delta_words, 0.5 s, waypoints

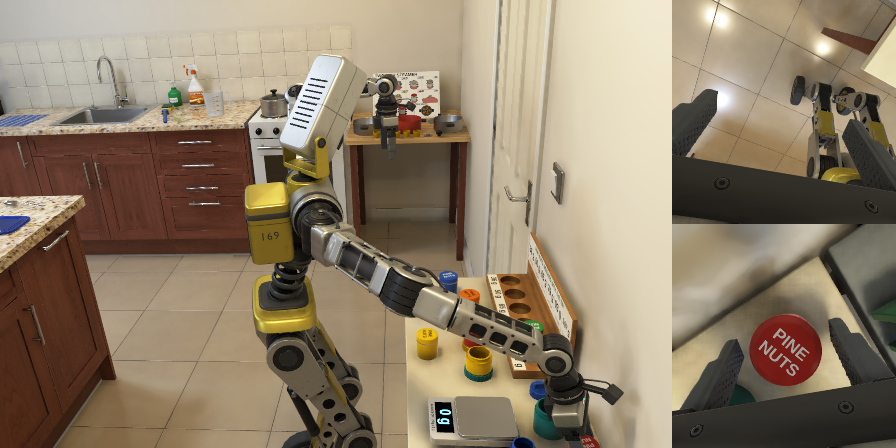R 422 868 850, 31 94 -15, -43 0 -91, 76. L 136 569 1844, 0 100 0, 14 0 -99, 110. Base. Camera 920, -2 41 91, 100 6 0

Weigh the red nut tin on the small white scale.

R right 0 tipaway 0 close 33 L right 0 B500500500
